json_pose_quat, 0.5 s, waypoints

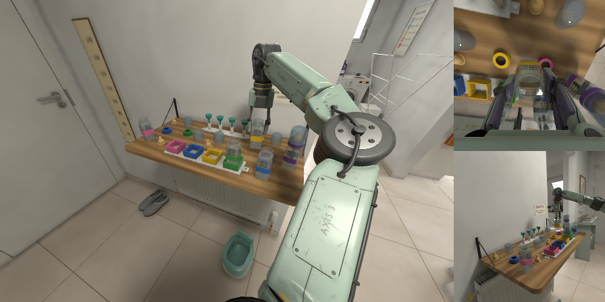R 807 67 134, 1 -1 -100, 5 -100 1, 49. Base. Camera 240 26 406, 79 24 -57, 29 -96 0
{"arm": {"position": [0.807, 0.067, 0.134], "rotation": [0.004, 1.000, 0.026, 0.003], "gripper": 0.049}, "base": [0.000, 0.000, 0.000]}

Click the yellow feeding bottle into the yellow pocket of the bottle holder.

{"arm": {"position": [0.733, 0.220, 0.151], "rotation": [0.002, 0.999, -0.046, 0.002], "gripper": 0.039}}
